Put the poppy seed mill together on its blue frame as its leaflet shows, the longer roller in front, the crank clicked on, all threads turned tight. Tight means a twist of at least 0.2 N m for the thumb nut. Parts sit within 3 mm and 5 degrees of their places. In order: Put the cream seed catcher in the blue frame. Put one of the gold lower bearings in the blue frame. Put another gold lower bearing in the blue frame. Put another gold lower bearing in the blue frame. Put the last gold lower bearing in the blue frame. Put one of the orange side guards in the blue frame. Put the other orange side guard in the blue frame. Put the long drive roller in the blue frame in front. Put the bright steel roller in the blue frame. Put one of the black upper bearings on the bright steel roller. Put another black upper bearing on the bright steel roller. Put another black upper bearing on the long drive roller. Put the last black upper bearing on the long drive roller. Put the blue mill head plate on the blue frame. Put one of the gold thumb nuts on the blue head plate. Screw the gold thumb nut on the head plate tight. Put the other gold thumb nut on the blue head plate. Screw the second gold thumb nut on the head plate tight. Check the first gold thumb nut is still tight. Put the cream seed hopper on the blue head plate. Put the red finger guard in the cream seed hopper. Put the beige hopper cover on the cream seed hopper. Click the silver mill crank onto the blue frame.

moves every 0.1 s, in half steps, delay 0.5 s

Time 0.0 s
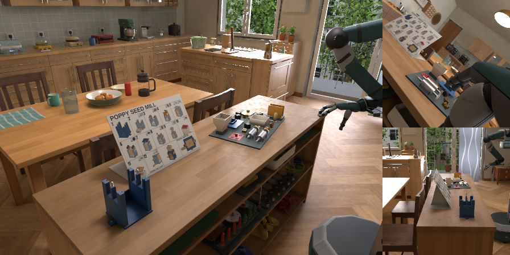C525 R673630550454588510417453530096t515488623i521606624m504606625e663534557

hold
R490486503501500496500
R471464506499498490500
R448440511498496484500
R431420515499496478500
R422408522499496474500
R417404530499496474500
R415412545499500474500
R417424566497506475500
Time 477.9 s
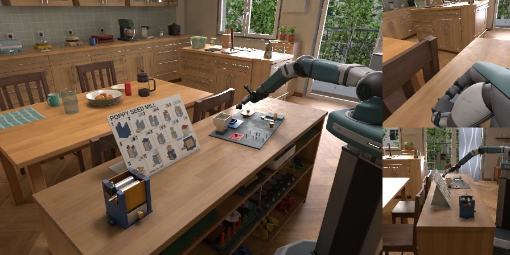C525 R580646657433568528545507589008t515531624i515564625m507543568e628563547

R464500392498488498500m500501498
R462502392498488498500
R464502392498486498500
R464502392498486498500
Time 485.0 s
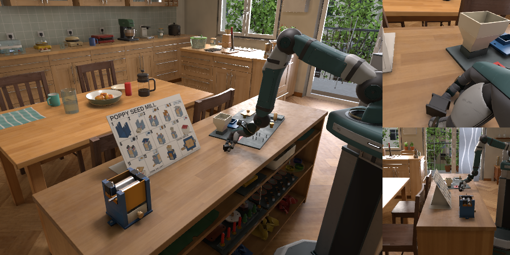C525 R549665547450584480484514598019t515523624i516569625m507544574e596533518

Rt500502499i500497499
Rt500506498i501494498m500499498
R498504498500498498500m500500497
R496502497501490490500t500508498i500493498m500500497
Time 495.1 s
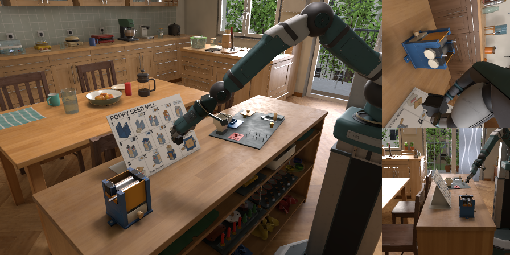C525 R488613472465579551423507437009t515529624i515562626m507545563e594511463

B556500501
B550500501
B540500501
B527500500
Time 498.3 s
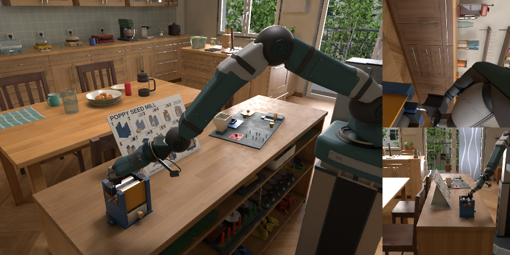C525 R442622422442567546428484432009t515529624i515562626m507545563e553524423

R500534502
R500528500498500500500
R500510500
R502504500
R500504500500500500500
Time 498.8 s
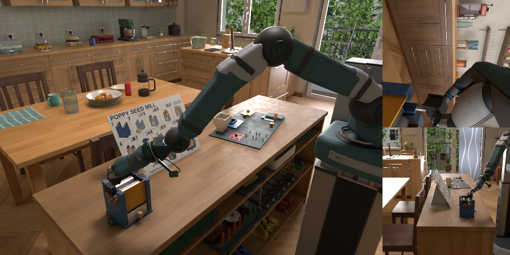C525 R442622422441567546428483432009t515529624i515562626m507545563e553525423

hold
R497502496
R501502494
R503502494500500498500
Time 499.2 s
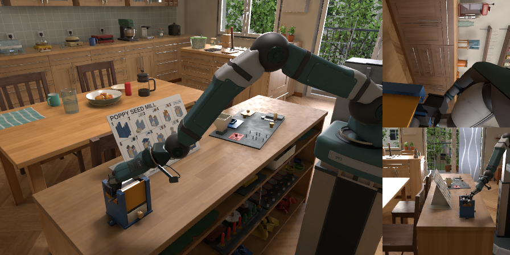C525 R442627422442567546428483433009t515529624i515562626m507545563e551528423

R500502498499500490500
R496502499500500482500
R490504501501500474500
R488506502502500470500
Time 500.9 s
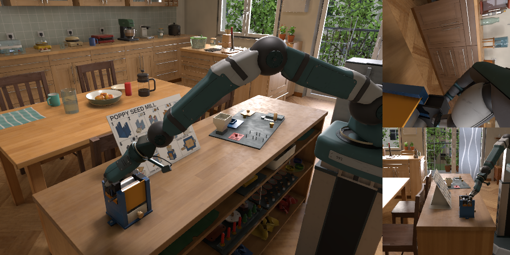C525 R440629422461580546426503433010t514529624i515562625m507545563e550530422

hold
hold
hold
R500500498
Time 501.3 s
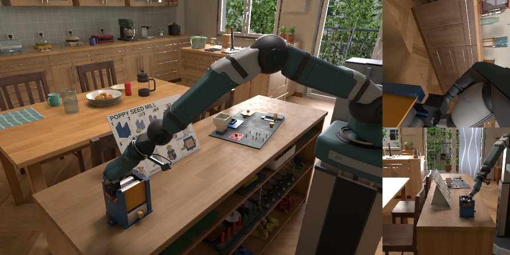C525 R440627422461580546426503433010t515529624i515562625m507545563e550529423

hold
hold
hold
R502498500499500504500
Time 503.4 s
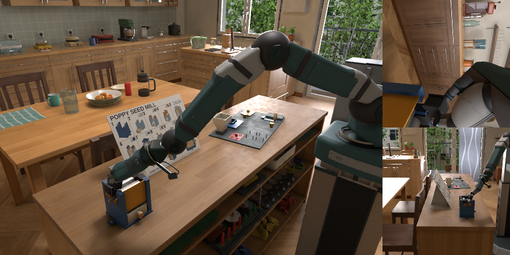C525 R442627422446570546427487433010t515529624i515562625m507545563e551527423

hold
hold
R500502500505498507500
R502502498506496513500
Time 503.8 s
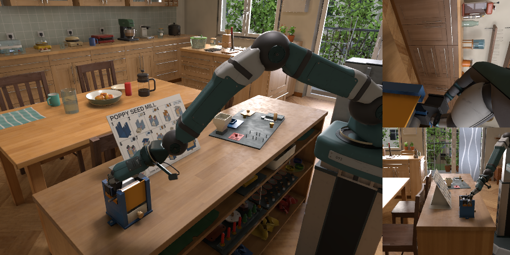C525 R442627422445570546427487433010t515529624i515562625m507545563e551528423

R502502498
R500504500
hold
R500504500502500500500
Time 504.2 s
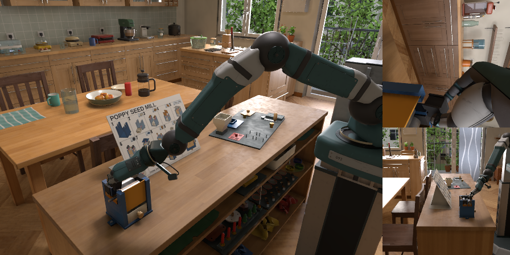C525 R441627422445569546427487432010t515529625i515562625m507545563e551528423

R498502500
R496502497500500500500
R499502496
R503502494
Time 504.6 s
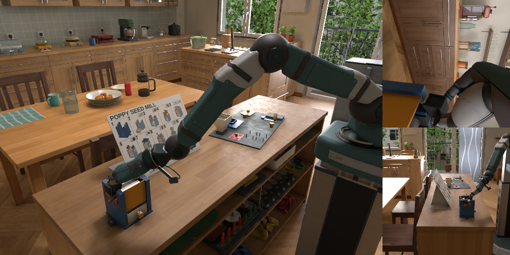C525 R442628422441566547429485431010t515529625i515562625m507545563e551529423

R501502496501500492500
R496504499501500480500
R492506501501500474500
R490508503502500472500t503511497
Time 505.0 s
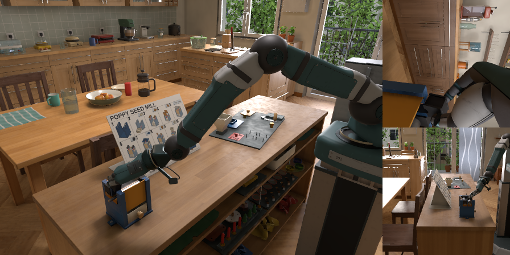C525 R441628422440565547429485431010t515529625i515562625m507545563e550529422

R490508503499502474500
R492508503500502482500
hold
R497508504501500496500
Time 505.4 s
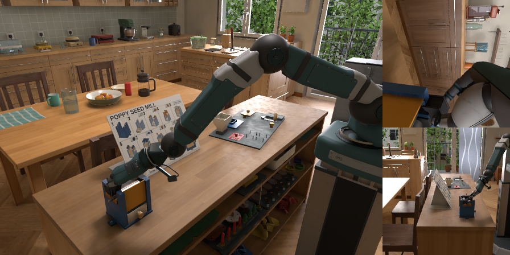C525 R441629421447570547429492430009t514529625i515562626m507545563e550529422

R497508504
hold
R497506504
R497498504
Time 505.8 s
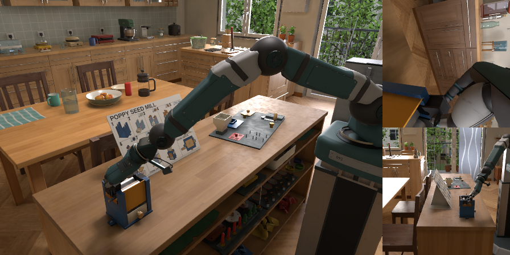C525 R440629421458578547428504431010t514529624i515561625m507545563e550531422

R497490504
R497490504
hold
hold
R500496502
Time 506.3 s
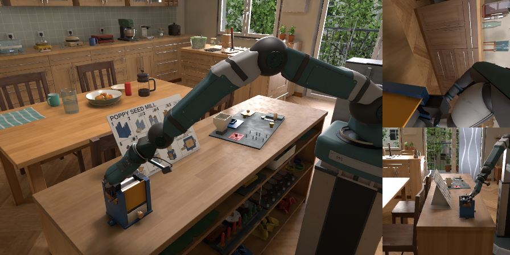C525 R440629421459578547428505431010t515529624i515561625m507545563e550531422

R500496502500500502500
R502496502499502506500
R504500503497502508500
R506500503499502508500
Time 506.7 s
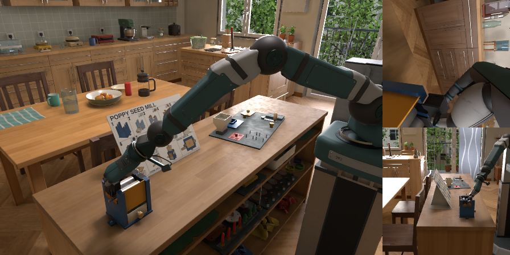C525 R440628422459578548428505431010t516528625i515562625m507545563e550530422

R506498503499502510500
R504498501499502510500
R504500501499502508500
R504500501499502508500
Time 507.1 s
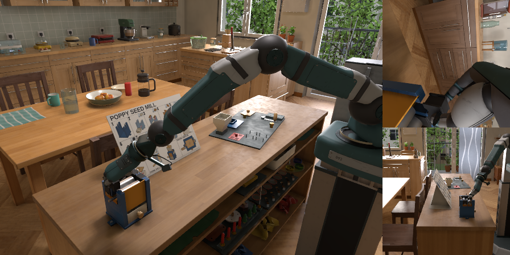C525 R440627422458577547428503431010t516529624i515562625m507545563e550529422

R506500503499502510500
R506498503499502510500
R504498503499502508500
R502500500499500506500
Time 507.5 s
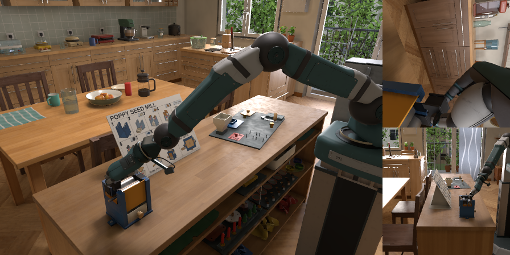C525 R441627422453575547427497432010t516529624i515562625m507545563e551528423

Rt500512497
R500500500
hold
hold
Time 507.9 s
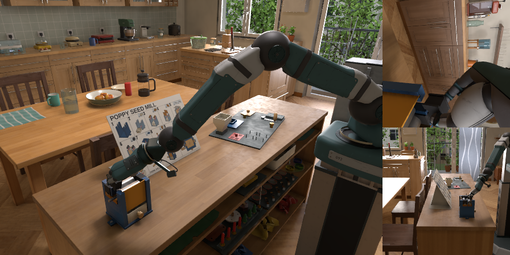C525 R442627422448572546427491433010t516529624i515562625m507545563e551527423

R500502500498500500500
R500506500
R500506500
R500504500
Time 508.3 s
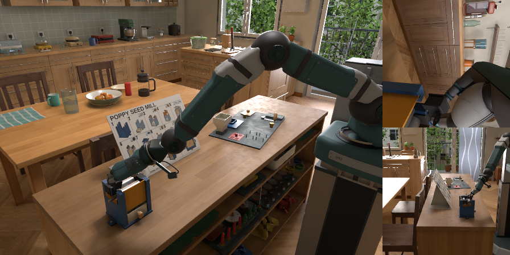C525 R442627422447571546427489433009t516529624i515562625m507545563e551527423

R498502498
R496502497
R499502496t500511497
R503502494498500498500
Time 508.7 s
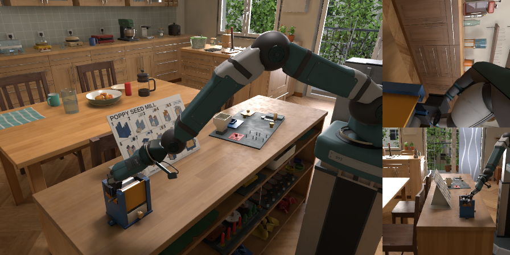C525 R442627422447571546427488433009t515529624i515562626m507545563e551528423

R501502496499500490500
R496504499501500480500
R492506501501500474500
R490506503502500472500
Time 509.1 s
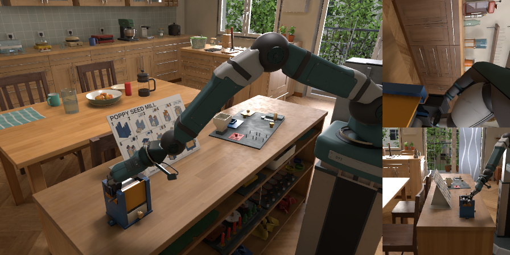C525 R441628422447571546427488433009t515529624i515562625m507545563e551528423

R490504503501500476500
R494502501500502484500
R496500499499502492500
hold
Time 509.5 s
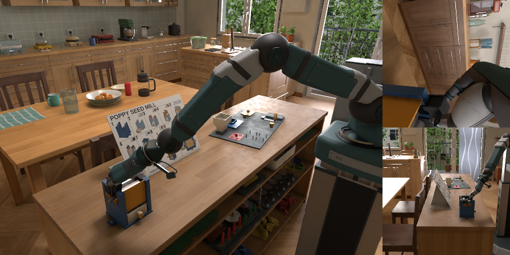C525 R441629422453576545426494433009t514529624i515562626m507545563e551529422

hold
R500516500
R500530502
R500528502
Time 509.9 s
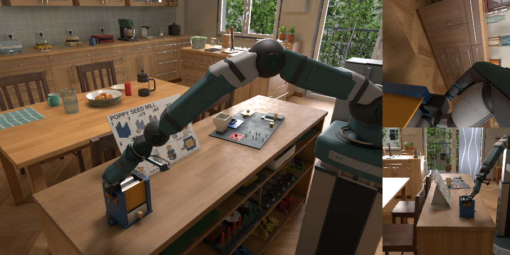C525 R440630422467582546426507433009t514529624i515562626m507545563e549532423

R498518500
R498512500
hold
hold
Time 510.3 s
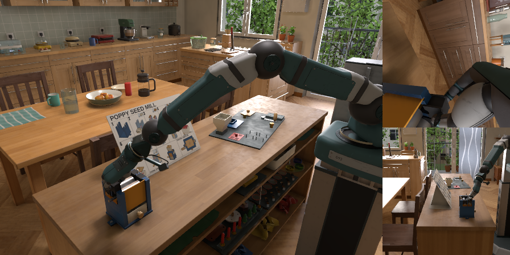C525 R440631422468583546426508434009t514529624i515562626m507545563e549533423

Rt501506499i501496499
Rt501500500i500499500
Rt500498500i500502500
Rt500496500i500504500
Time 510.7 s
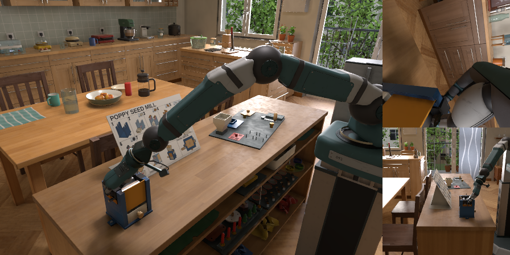C525 R440635422468583546426508434010t514528624i515561625m507545563e548536422

Rt501495500i500508500m500500502
Rt502495500m500497504
Rm500499509
Rt503497500m500500508
R502490500m500501506
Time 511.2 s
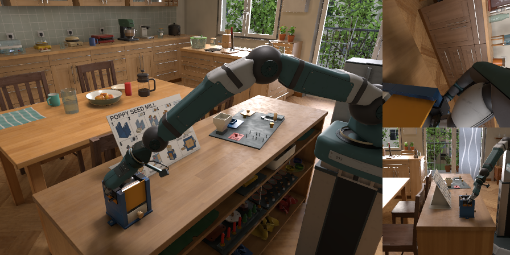C525 R440636422468583546426508434012t514526625i515562626m507545563e548536423

R502474500t504498500
R500454500t502501500m500500502
R500440500t500503500
R500440500t499503500
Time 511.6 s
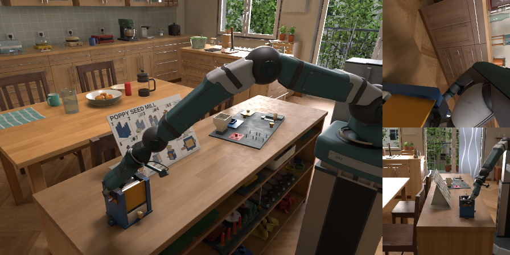C525 R440636422468583546426508434019t513522624i515570626m507542567e547537423

R500452500
R498468500t499501500
hold
hold
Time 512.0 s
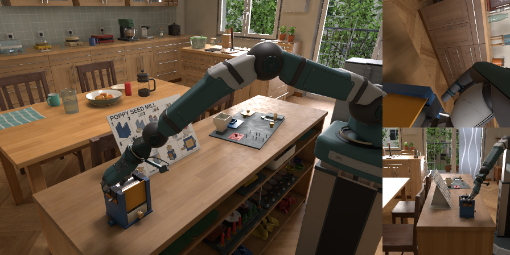C525 R440630422468583546426508434022t516520624i515570626m507543573e549533423

hold
R505476509500502500500t500489500i500511500
R513458524498506500500
R531462558496514497500
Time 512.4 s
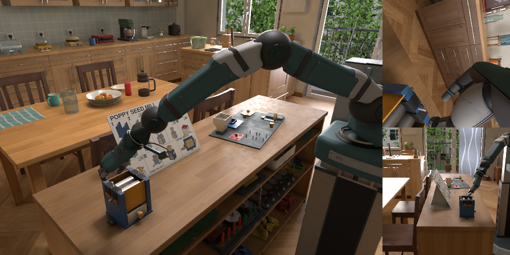C525 R440620422468583546426508434019t516523624i515570626m507543574e552527423

R545478591494522497500
R552490610492526497500t500499500
R555496618492528497500
R559498621492530499500
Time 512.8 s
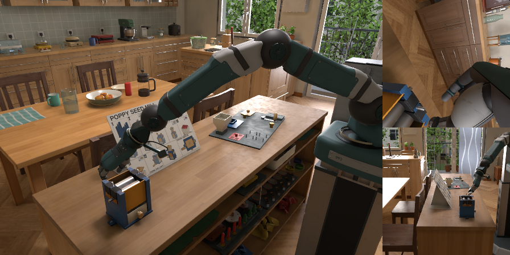C525 R440618423468583546425508434022t515521624i515573626m507543574e552525423

R559498623492530499500
R559500623492530497500
R559500623492530499500
R558500625492532499500
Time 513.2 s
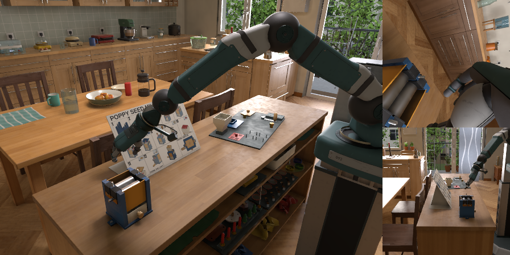C525 R449612440476585546417506445035t515513624i515581626m507543574e558516430

R559498623492532499500
R561498623492532499500
R561500623492532501500
R560500625494532501500
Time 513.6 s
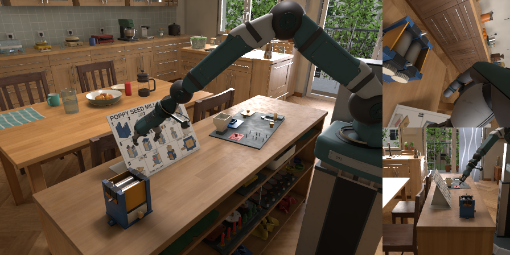C525 R462612465487588545407504465035t515513624i515581626m507543574e564510440

R560498625494532501500
R561498623492532501500
R561500623494532501500
R563500623494532503500
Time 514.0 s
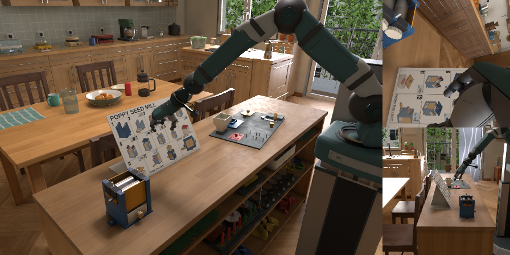C525 R476612491497591541401502488035t515513624i515581626m507543574e569507450

R563500623494532503500
R563498623494530503500
R561500621494530503500
R558500614494528503500
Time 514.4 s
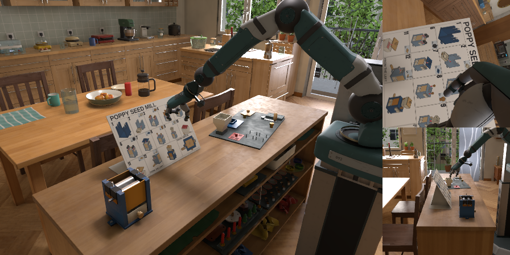C525 R489612517506594535401501513035t515513624i515581626m507543574e574508461

R553498602496524503500
R542498578498518502500
R531500555498512502500
R518500531500506502500
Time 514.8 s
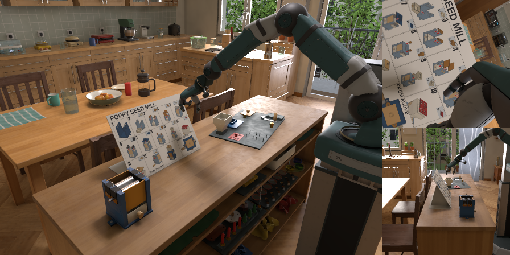C525 R502612543511596527407501536035t515513624i515581626m507543574e579512472

hold
hold
hold
R500500500500500500500 B497500500
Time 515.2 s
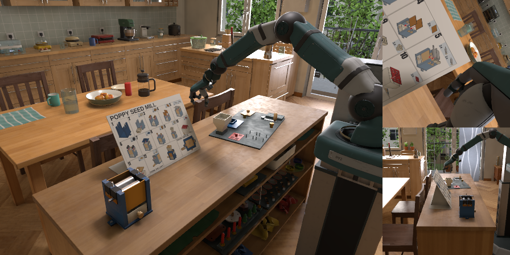C525 R513612564514597521415501553035t515513624i515581626m507543574e582518481

B489500500
B478500501
B466500501
B456500502
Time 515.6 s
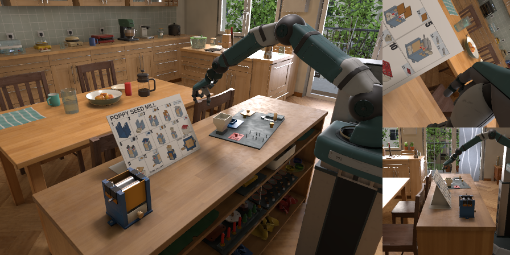C525 R515612568514597520417500555035t515513624i515581626m507543574e583520483

B448500502
B442500502
B438500502
B436500503
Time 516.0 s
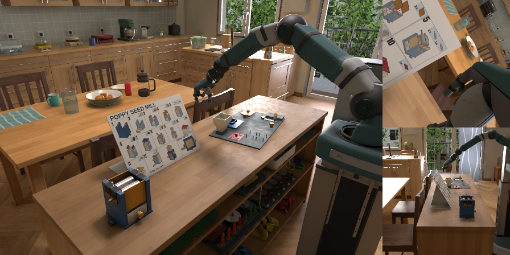C525 R518612571514597520417500555035t515513624i515581626m507543574e586520487

B435500503
B438500503
B443500502
B451500502
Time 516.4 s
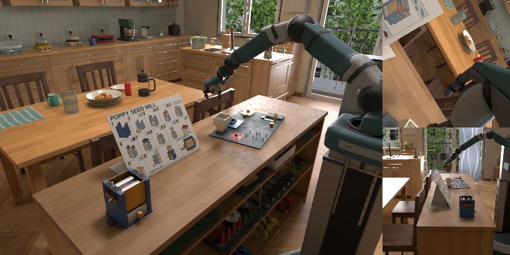C525 R533612587514597520416500555035t515513624i515581626m507543574e601520503

B459500502
B469500501
B481500500
B492500500
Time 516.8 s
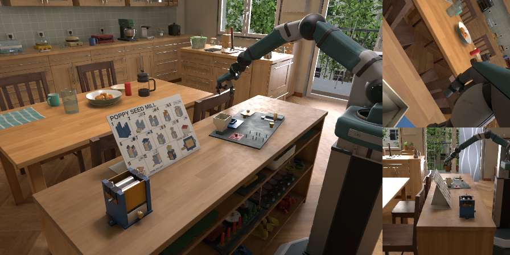C525 R551612607513597520416500554035t515513624i515581626m507543574e619520523

hold
hold
hold
hold
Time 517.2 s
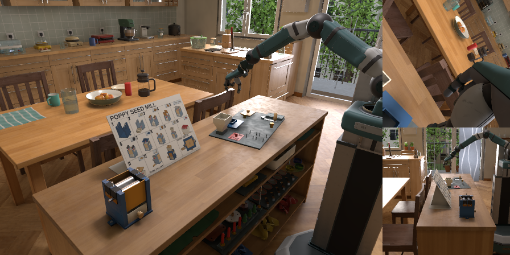C525 R562612621513597520416500554035t515513624i515581626m507543574e631520537

hold
hold
R500524500
R500550500
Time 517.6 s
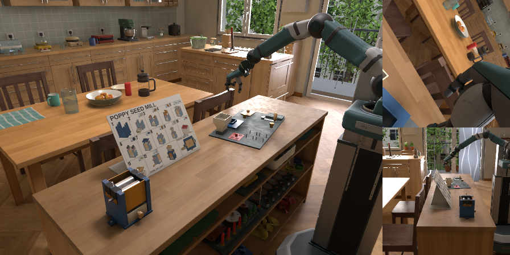C525 R563612622513597520416500554035t515513624i515581626m507543574e633520538

R500578500
R500594498
R500598498
R498590498
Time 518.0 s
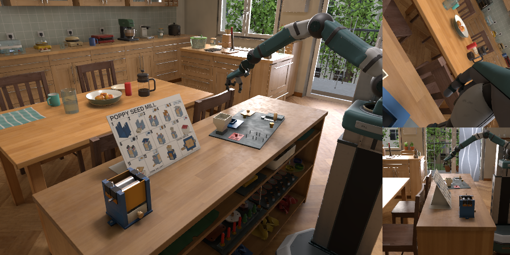C525 R564612622513597520416500554035t515513624i515581626m507543574e633520538

R498572498
R500550500502500500500
R502526498
hold
